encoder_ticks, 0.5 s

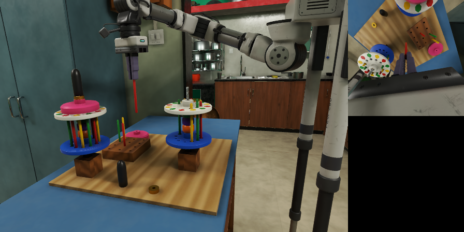R joints 28 109 -81 94 -71 97 1, 717 190 1120, 0 0 -100, 92 -39 1, 7. Torso joints 686. Base. Camera 351 862 1172, 31 -92 -25, -95 -31 -4
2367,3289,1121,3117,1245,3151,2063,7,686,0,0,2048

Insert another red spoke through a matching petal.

2427,3349,1244,3269,1359,3183,2202,0,686,0,0,2048
